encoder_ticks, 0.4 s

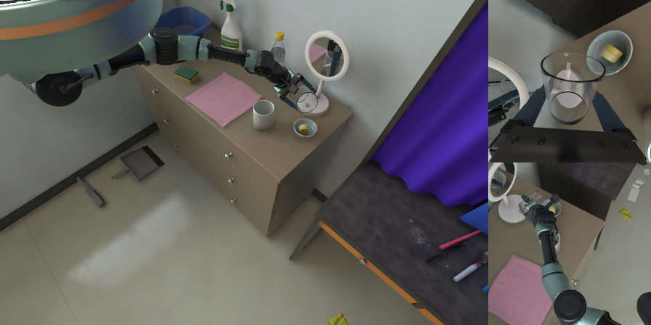R joints -7 80 97 55 -68 -37 -129, 708 -290 98, 57 -38 -73, -72 20 -66, 74. Torso joints 575. Camera 47 -649 783, 37 39 -84, 72 -70 -1
1968,2957,3155,2677,1270,1622,583,74,575

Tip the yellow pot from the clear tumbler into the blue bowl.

1889,2934,3100,2790,1150,1619,582,64,574
